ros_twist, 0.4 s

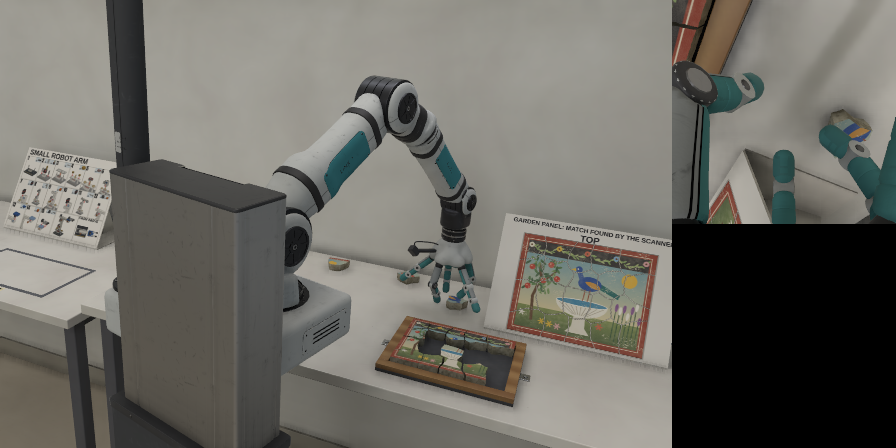R 678 -54 75, 0 0 -100, 99 -16 0, 56, tips 0 -36 147, 113 -37 129, 21 29 147, -21 29 147, -113 -37 129. Base. Camera -648 -639 746, 77 55 -33, 59 -80 5

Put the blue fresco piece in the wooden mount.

twist: {linear: {x: 0.120, y: 0.007, z: -0.007}, angular: {x: -0.01, y: 0.00, z: -1.26}}
gripper: {position: 0.056}
thumb: {thumb_x: 0.000, thumb_y: 0.000, thumb_z: 0.000}
index: {index_x: 0.000, index_y: 0.000, index_z: 0.000}
middle: {middle_x: 0.000, middle_y: 0.000, middle_z: 0.000}
ring: {ring_x: 0.000, ring_y: 0.000, ring_z: 0.000}
little: {little_x: 0.000, little_y: 0.000, little_z: 0.000}
cmd_vel: {linear: {x: 0.000, y: 0.000}, angular: {z: 0.000}}
